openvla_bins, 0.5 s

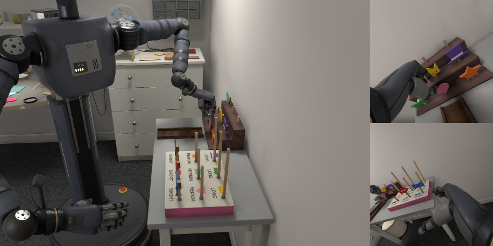R -225 234 844, 30 2 95, 95 5 -30, 96, tips 15 -12 123, 21 106 124, 4 106 125, -13 107 122, -28 104 102. L 118 -45 1411, 22 86 46, -98 21 6, 5, tips 15 -32 124, 15 -61 126, 6 -43 74, -10 -40 66, -22 -39 60. Base. Camera 719, -1 -89 -46

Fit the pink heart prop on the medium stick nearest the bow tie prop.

128 128 128 128 128 128 255 128 128 128 128 128 128 128 128 128 128 128 128 128 128 128 129 136 135 128 128 128 13 128 128 128 128 128 128 128 128 128 128 128 128 128 128 128 128 128 128
